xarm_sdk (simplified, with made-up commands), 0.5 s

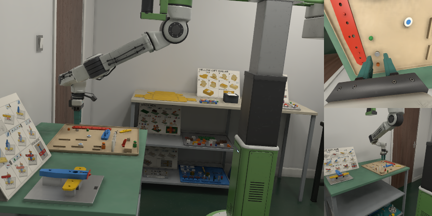R 798 -276 60, -1 0 -100, -6 100 0, 33. Base. Camera 383 1546 528, -2 -98 -20, -100 0 7
arm.set_servo_cartesian([797.6, -276.0, 60.1, 179.9, -0.4, -176.6])
arm.set_gripper_position(294)
base.move(0.0, 0.0, 0.0)

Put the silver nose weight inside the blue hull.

arm.set_servo_cartesian([800.2, -277.5, 55.9, 180.2, -0.1, -176.6])
base.move(-0.1, 0.0, 0.0)
